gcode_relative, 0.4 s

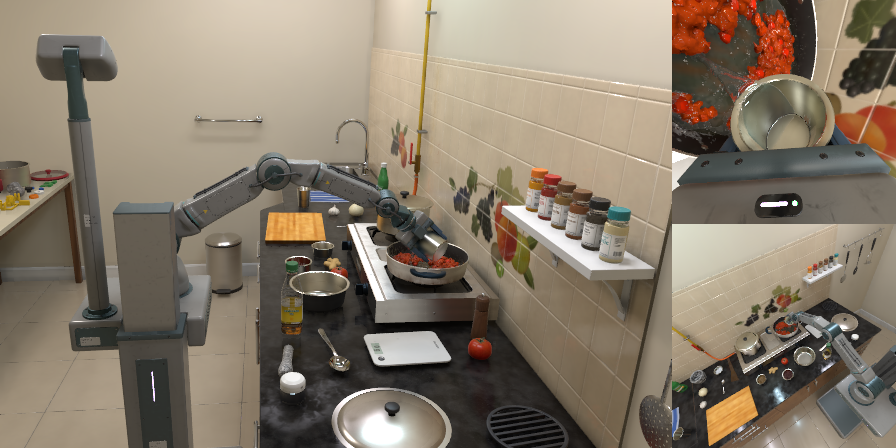R 82 -829 229, 6 -74 -67, 20 -65 73, 80. Base. Camera -1566 -272 861, 94 -14 -31, -14 -99 3

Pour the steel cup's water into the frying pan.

G91 G1 X7.9 Y-0.7 Z-1.3 A-6.1 B7.8 C6.2 S60.0
